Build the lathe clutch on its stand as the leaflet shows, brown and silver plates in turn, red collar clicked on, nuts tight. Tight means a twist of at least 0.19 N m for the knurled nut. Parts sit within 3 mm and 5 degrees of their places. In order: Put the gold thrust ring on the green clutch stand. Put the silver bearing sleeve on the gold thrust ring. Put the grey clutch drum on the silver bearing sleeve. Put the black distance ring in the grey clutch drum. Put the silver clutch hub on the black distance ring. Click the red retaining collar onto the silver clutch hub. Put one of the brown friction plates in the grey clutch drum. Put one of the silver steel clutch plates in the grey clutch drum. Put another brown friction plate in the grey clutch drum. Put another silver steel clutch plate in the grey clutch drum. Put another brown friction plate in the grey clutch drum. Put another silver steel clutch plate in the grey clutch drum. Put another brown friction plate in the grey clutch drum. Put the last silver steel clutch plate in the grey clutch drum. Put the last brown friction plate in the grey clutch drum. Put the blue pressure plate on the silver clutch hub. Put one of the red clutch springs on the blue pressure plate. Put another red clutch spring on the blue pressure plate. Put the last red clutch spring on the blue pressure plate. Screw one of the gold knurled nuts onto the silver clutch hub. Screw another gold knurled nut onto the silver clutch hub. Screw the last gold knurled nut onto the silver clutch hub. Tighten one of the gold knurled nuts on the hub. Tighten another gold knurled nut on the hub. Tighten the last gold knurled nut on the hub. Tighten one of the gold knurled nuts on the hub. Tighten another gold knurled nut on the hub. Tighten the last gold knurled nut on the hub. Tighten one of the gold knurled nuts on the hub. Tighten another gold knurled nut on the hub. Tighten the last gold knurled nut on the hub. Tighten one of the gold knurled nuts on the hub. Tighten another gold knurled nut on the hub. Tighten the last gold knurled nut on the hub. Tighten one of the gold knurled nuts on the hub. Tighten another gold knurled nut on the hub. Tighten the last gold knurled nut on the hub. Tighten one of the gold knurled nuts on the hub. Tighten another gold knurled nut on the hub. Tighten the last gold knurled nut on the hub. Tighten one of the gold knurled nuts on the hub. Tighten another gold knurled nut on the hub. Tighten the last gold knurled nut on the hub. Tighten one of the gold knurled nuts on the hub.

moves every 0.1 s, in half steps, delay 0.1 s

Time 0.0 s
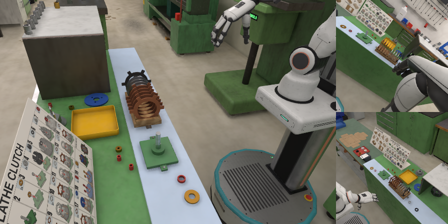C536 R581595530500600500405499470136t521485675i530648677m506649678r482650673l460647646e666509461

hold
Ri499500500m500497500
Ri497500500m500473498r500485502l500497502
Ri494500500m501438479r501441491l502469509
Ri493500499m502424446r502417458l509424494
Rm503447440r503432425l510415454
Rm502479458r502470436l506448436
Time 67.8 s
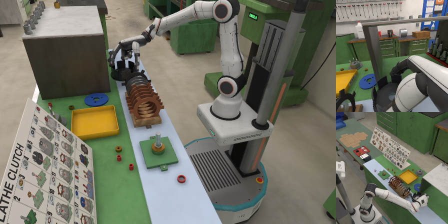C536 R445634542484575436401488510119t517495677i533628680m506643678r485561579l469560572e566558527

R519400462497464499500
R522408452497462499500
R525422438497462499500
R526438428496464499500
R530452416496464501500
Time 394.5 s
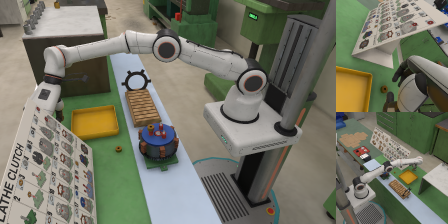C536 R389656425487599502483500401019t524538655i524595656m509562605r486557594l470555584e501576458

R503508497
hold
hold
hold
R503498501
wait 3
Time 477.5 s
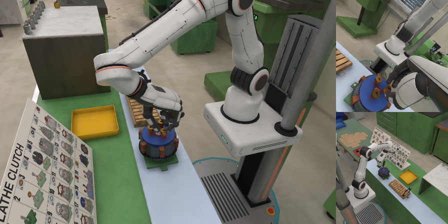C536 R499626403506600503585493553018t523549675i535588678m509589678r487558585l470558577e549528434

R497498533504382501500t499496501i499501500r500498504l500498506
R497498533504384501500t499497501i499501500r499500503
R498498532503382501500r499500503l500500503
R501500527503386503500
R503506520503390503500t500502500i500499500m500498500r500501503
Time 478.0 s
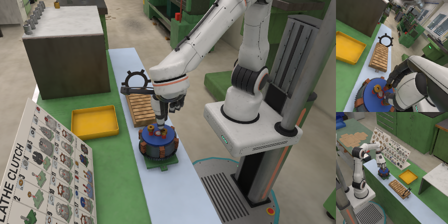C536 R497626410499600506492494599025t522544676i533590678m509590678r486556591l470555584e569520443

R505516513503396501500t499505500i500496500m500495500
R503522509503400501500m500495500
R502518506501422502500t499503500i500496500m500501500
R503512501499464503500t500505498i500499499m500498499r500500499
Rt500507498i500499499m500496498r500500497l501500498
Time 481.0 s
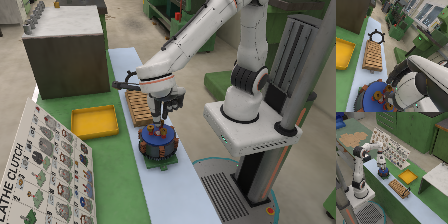C536 R496626413500600507511493599024t522545676i533589678m509591678r486557590l469557580e565521440

R508506504501388502500t499503500i500497500m500496500r500500503l501498504
R506512504501394502500i500494500m500495500
R505518507501406502500m500495500
R503514503501464502500t500499500i499499500m500499500
R504506499498544501500t501505498i499499499m500497498r500500498l501500498
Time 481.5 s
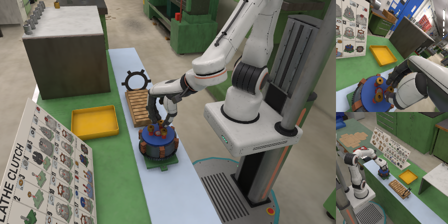C536 R497629414493600504421492561019t521546676i534585678m509588678r486557594l470555585e588517463

R497502492498590501500t501507498i499498499m500497498r500500496l501501497
R496504495500606500500t501509498i500495498m499493497r500500496l501501496
R497502497501610497500m499491497r500501496l500501497
R495500498501614497500t500506499i499495499m499489497
R496500499501614497500t500506498m500489496r500501498l500500498
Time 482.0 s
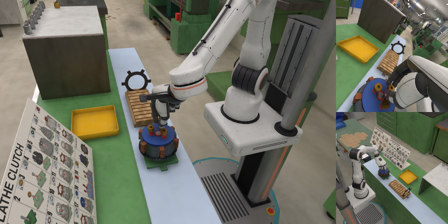C536 R497630413496600507484493598015t522551675i534584677m509590679r486558589l470556581e570519444

R496500499499616498500t500507498i499494498m500488495r500500498
R497500499497614499500t499507498i499493498m499487495
R498500501497614499500t499508498i498492497r499501498l500501499
R498500501497616499500t499505498i499495498m499492497r500501499
R499498498496612499500t499501500i500499500m501499500r500500501l500500501
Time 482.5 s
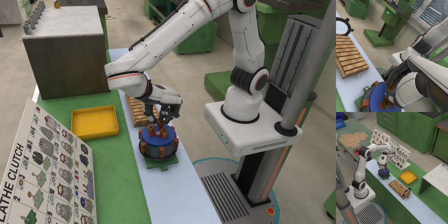C536 R496630414504600507580492559014t524552675i534585678m509590679r486558587l469557578e549528437

R501492496496576499500t499499500i500501500m501501500
R502478495496488499500t499498500m501502500
R501472491496416499500t499498499i499500499m500502499
R495478485498390501500t500498500i499500499m500503500
R487488481500382500500t499496501i500503500m499500500r500500502l501499501
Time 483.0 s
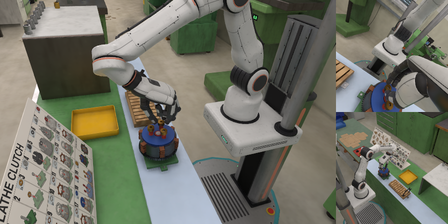C536 R496626413506600503592493539018t523551675i534587678m510592679r486558587l469557579e547528439

R483496476503384501500t499495501m499498499r500500503l500500502
R481498477503386501500t499495501i500501500l501499503
R481498477503384501500m500498499r500500503
R483500481501384502500t499498501r500500503l501500502
R489504487501386502500r500499502l500500502
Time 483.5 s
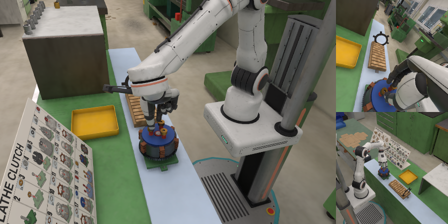C536 R490625407500600507507493599025t522544676i534590678m509591678r486558591l470556582e561523436

R497506497499394503500t499503500i500497500m500496500r500499502l500500502
R501514502499398503500t500506500i500496500m500495500
R502518506499406503500t500505500i500496500m500495500
R502514506499434503500t500504499i499499500m500498499
Rt500506497i499499499m500497498r500500497l501500498
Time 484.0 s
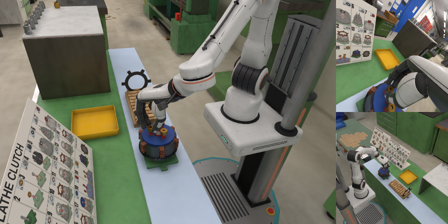C536 R488629406494600504420493560019t522547677i534586678m509587678r486557594l470556585e580517455

R501502502499496503500t500509497i499496499m500495498r500500496l501500496
Rt499510498r500500496
Rt499510498m500494499r499501497l500501497
R499500498500528500500t499511497i500497499r499501497l500501498
R498502494500568500500t500512497m500493498l500501498
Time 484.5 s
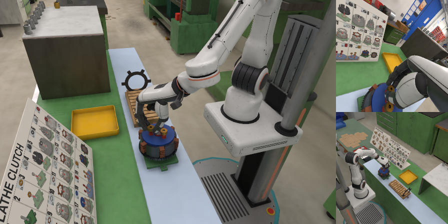C536 R488630406492600503414492550016t522548677i533583677m509587678r486557589l470556581e583517458

R497504491500594500500t500513496i499496499m499492497r500501498
R495502493499608498500t501513496m499491496r500501498l500500498
R494502496499614498500t502513496m499488495r500501497l501500498
R494502496499612498500i499494498m500487495r500501497l501501497
R494500496499614498500t502513496r500501497
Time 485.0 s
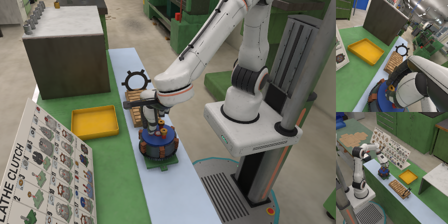C536 R487630405496600507483493598014t521551676i533584678m509589679r486558586l469557577e563522436

R493500498499612496500i499492497m500487495r500501497l500501497
R494500500497616497500r500501497
R496500499497618499500t500510497i498492497m499487495r499501497l500501498
R497498499496614499500t500506498i498495498m499492497r500501499
R499496498496612499500t499501500i499498500m500499500r500500501l500500501
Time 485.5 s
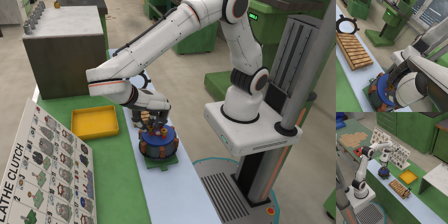C536 R487630406505600507579492560014t523553675i535585678m509590679r486560581l469559574e541534430

R499492498496582499500t499499500i500499500m501501500r500499502
R501484496496500499500t498498500i499499499m501502500
R504480492496428501500t499497500i499499499m500502500
R503482490496396501500t499497500i499499499m500503500
R504488494500386500500t500497500i500501499m500502500
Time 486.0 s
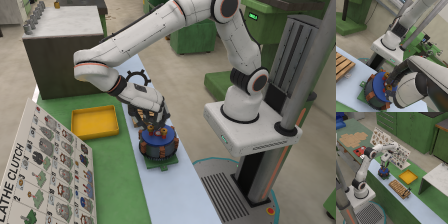C536 R487627405507600503594493534018t522550676i534588678m510592679r486559582l469559574e539534434

R506494498503386501500t500496500i500502500m500499499r500499503l501500502
R506496498503382501500t500496500m499497499r500500505l500500504
R506498500503386501500t499496501r500500506l501498507
R507498502503386501500i499500500r500500505l500499504
R510500503501386502500m500499500l500500502
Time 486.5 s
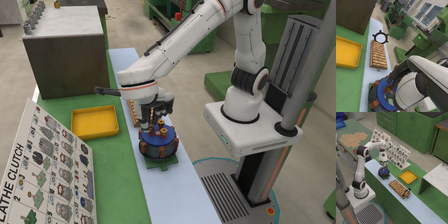C536 R487626404500600507513493599025t522545676i534590678m509592678r486558587l469558579e557526432

R510504503501390502500t500502500i500498500m500497499r500499505l501498504
R506510504501396502500t500505500i500495500m500494500
R502516506501404502500t500505500
R501514504498444501500t500502500i500499500m500499500
R504508499498520501500t500505498i499499499m500498498r500500498l500501498
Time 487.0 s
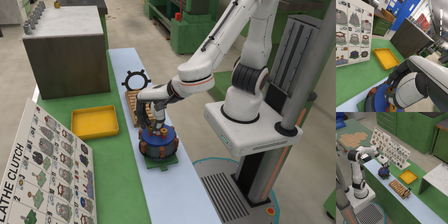C536 R487629405493600505423492563019t521547677i534586678m509588679r486557594l470555585e579517453

R502504495499576503500t500509498i499496499m500494498r500500496l500501497
R498504494501602502500t500509498m500493498r500500496l501500496
R497502497499612498500i500496500m500490497r500500496l501501497
R495502498499614498500t501506498i500496499m499489496r500501497l500501497
R495502498499616498500t501506498i499495498m499487495r500501497
